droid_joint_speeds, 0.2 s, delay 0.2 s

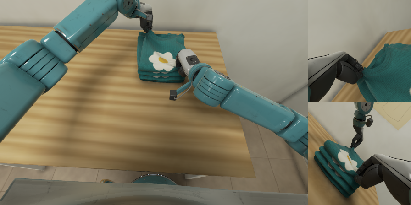R joints 53 32 -63 124 -3 -77 61, 544 -74 881, 46 7 -89, 87 18 46, 1, tips 16 43 121, 20 59 124, 4 58 124. L joints 81 11 -56 59 41 -60 25, 727 59 909, 13 -8 -99, -95 29 -15, 0, tips 13 -49 120, 23 -55 125, 6 -53 124. Torso joints 230. Base. Camera 168 3 1267, 51 2 -86, 5 -100 0

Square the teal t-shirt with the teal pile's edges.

[0.00, -0.01, -0.01, 0.00, -0.03, -0.01, -0.01, 1.00, 0.000, 0.006, -0.002, 0.000, 0.000, 0.000, 0.001, -0.005, -0.002, 0.00, 0.00, 0.00, 0.00, 0.00, 0.00, 0.00, 1.00, 0.000, 0.000, 0.000, 0.000, 0.000, 0.000, 0.000, 0.000, 0.000, 0.000, 0.000, 0.000, 0.00]
